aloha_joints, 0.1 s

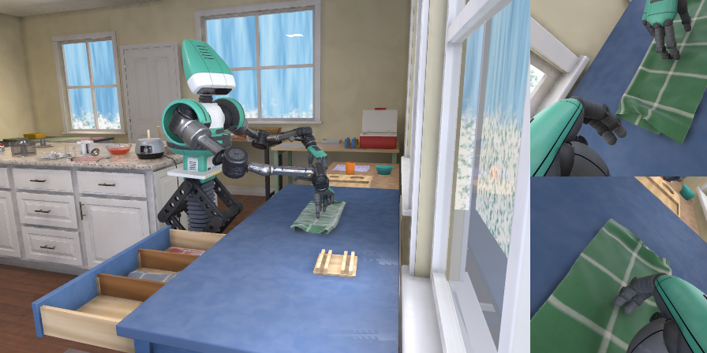R joints 61 18 -61 53 91 -67 -70, 555 -41 837, -1 2 -100, 1 100 2, 72, tips 15 3 125, 24 91 125, 6 90 125, -10 40 66, -22 39 60. L joints 28 57 -26 111 65 -66 -3, 485 236 949, -1 0 -100, -82 57 1, 48, tips 15 -15 124, 24 -78 125, 7 -78 126, -10 -40 66, -21 -39 59. Torso joints 307. Base. Camera 849 -1639 1329, -31 93 -20, 95 31 -3
[0.496, 0.998, -0.450, 1.943, 1.131, -1.154, -0.044, 0.50, 0.015, -0.015, 0.124, 0.024, -0.078, 0.125, 0.007, -0.078, 0.126, -0.010, -0.040, 0.066, -0.021, -0.039, 0.059, 1.057, 0.310, -1.071, 0.918, 1.592, -1.178, -1.216, 0.75, 0.015, 0.003, 0.125, 0.024, 0.091, 0.125, 0.006, 0.090, 0.125, -0.010, 0.040, 0.066, -0.022, 0.039, 0.060, 0.307, 0.000, 0.000, 0.000]

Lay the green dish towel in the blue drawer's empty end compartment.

[0.499, 0.995, -0.452, 1.939, 1.130, -1.156, -0.045, 0.50, 0.015, -0.015, 0.125, 0.024, -0.078, 0.125, 0.007, -0.079, 0.126, -0.010, -0.040, 0.065, -0.021, -0.039, 0.059, 1.053, 0.299, -1.070, 0.895, 1.591, -1.171, -1.233, 0.75, 0.015, 0.002, 0.124, 0.024, 0.091, 0.125, 0.006, 0.090, 0.125, -0.010, 0.040, 0.066, -0.021, 0.039, 0.060, 0.307, 0.000, 0.000, 0.000]
